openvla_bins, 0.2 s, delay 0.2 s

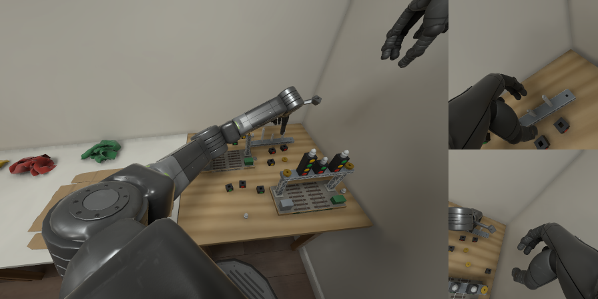R 366 -196 320, 5 69 72, 18 -71 68, 33, tips 15 23 124, 23 71 126, 6 71 125, -10 40 66, -22 39 59. L 262 -107 722, 16 68 71, 4 72 -70, 58, tips 15 -10 124, 23 -83 125, 6 -83 125, -10 -40 66, -22 -39 59. Base. Head 40 43. Camera 588, -5 -69 -73

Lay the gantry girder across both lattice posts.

128 128 128 128 128 128 88 128 128 128 128 128 128 128 128 128 128 128 128 128 128 128 127 132 136 128 124 129 155 128 128 128 128 128 128 128 128 128 128 128 128 128 128 128 128 128 128 128 128
